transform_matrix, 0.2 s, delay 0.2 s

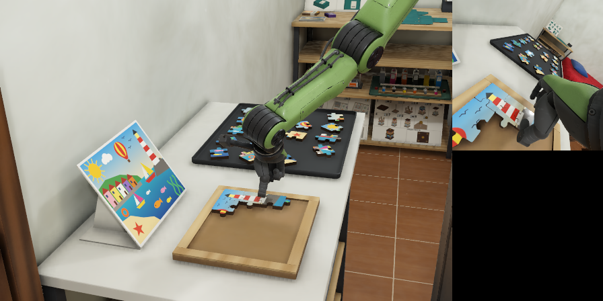R 390 -444 41, 1 0 -100, -95 -32 -1, 30, tips 16 15 107, 16 78 108, 6 43 74, -10 40 66. Base. Camera 1345 84 623, -76 -51 -40, -54 84 -3
matrix: 0.322 -0.947 0.008 0.390 -0.947 -0.322 -0.003 -0.444 0.005 -0.006 -1.000 0.041; gripper: 0.030; thumb: 0.016 0.015 0.107; index: 0.016 0.078 0.108; middle: 0.006 0.043 0.074; ring: -0.010 0.040 0.066
base: 0.000 0.000 0.000

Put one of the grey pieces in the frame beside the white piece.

matrix: 0.323 -0.946 0.008 0.390 -0.946 -0.323 -0.005 -0.444 0.008 -0.006 -1.000 0.042; thumb: 0.016 0.016 0.108; ring: -0.010 0.040 0.065
base: 0.000 0.000 -0.002
